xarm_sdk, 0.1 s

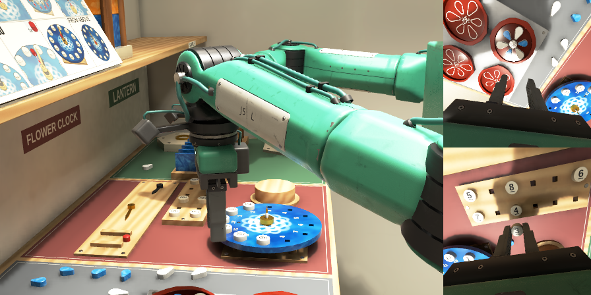R 587 -48 59, 0 0 -100, 0 -100 0, 21. L 508 352 137, 0 0 -100, 28 -96 0, 36. Base. Camera 381 1021 435, 17 -95 -26, -99 -16 -3
right.set_servo_cartesian([586.8, -47.8, 59.3, 179.8, -0.1, 0.1])
right.set_gripper_position(163)
left.set_servo_cartesian([508.2, 351.6, 136.8, -179.9, 0.1, 16.0])
left.set_gripper_position(279)
base.move(0.0, 0.0, 0.0)

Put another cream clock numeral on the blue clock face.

right.set_servo_cartesian([539.2, -19.0, 66.5, 179.9, 0.2, 0.2])
right.set_gripper_position(0)
left.set_servo_cartesian([508.4, 351.5, 136.7, -179.9, 0.1, 16.0])
base.move(0.1, -0.1, 0.0)
